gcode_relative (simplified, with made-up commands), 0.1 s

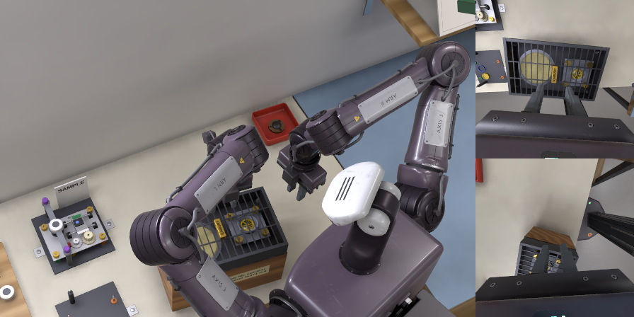R 321 -151 263, 0 0 -100, -100 5 0, 21. L 396 17 295, 0 0 -100, -41 -91 0, 38. Base. Camera -234 713 1802, 38 -44 -82, -69 -72 7

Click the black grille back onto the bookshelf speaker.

M2
